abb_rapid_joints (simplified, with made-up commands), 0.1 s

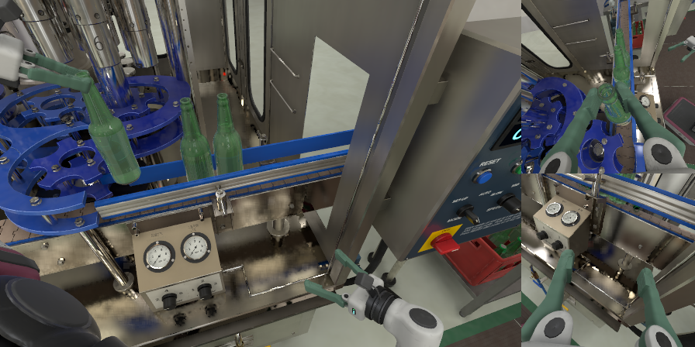R joints 18 -6 49 -101 58 -107, 474 59 982, 31 90 -29, 95 -32 0, 100. L joints 20 91 29 -51 95 -80, 405 592 1360, 70 -42 -57, -52 -85 -1, 24. Torso joints 933. Head 29 43. Camera 124 42 1591, 64 35 -68, 48 -88 0
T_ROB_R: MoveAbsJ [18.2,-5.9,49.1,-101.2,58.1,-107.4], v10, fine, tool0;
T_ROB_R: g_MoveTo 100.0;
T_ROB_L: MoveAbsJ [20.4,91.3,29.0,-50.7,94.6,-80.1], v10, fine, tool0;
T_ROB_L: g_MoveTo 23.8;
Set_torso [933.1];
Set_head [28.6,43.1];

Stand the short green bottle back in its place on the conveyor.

T_ROB_R: MoveAbsJ [18.0,-5.8,49.5,-101.2,58.3,-107.3], v20, fine, tool0;
T_ROB_L: MoveAbsJ [13.3,91.8,32.8,-45.1,90.1,-80.0], v300, fine, tool0;
T_ROB_L: g_MoveTo 0.4;
Set_head [28.7,43.0];
